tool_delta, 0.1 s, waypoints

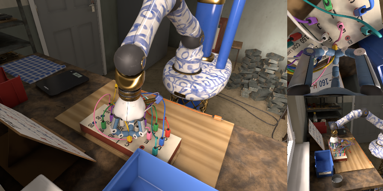R -30 434 405, -1 100 0, -11 0 -99, 1, tips 0 -9 133, 5 4 131, -9 7 133. Base. Camera 521, 2 58 82, 100 -3 0

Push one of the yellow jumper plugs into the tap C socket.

R501500510501501499499t500508495i494496495m510492493 B500500500
